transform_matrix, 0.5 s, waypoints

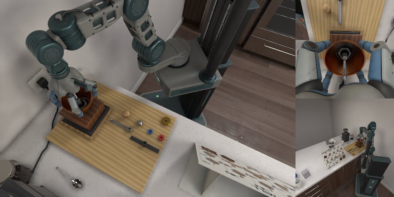R 547 232 1073, 0 0 -100, 100 9 0, 114, tips 0 -66 157, 66 0 158, 0 66 158, -67 0 158. Base. Camera 377 648 1699, -13 -49 -87, -97 24 1
matrix: -0.092 0.996 0.000 0.547 0.996 0.092 0.002 0.232 0.002 0.000 -1.000 1.073; gripper: 0.114; thumb: 0.000 -0.066 0.157; index: 0.066 0.000 0.158; middle: 0.000 0.066 0.158; ring: -0.067 0.000 0.158
base: 0.000 0.000 0.000

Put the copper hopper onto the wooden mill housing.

matrix: -0.093 0.996 -0.001 0.548 0.996 0.093 0.002 0.233 0.002 0.000 -1.000 1.064; gripper: 0.099; thumb: 0.000 -0.053 0.157; index: 0.048 0.000 0.158; middle: 0.000 0.045 0.157; ring: -0.045 0.000 0.157
